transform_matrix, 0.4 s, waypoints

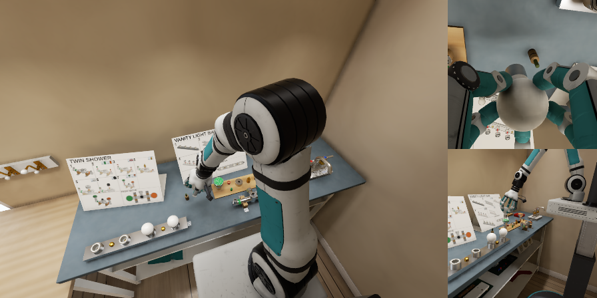R 475 150 196, 25 21 -95, 68 66 32, 44, tips 0 -30 146, 29 -9 146, 18 25 146, -17 24 145, -29 -9 146. Base. Camera 18 163 910, 66 -21 -72, -30 -95 0
matrix: -0.691 0.679 0.248 0.475 0.723 0.659 0.208 0.150 -0.022 0.323 -0.946 0.196; gripper: 0.044; thumb: 0.000 -0.030 0.146; index: 0.029 -0.009 0.146; middle: 0.018 0.025 0.146; ring: -0.017 0.024 0.145; little: -0.029 -0.009 0.146
base: 0.000 0.000 0.000

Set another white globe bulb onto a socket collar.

matrix: -0.771 0.598 0.218 0.443 0.636 0.734 0.238 0.292 -0.018 0.322 -0.946 0.192; gripper: 0.030; thumb: 0.000 -0.021 0.142; index: 0.017 -0.006 0.140; middle: 0.009 0.012 0.140; ring: -0.011 0.016 0.141; little: -0.017 -0.005 0.140
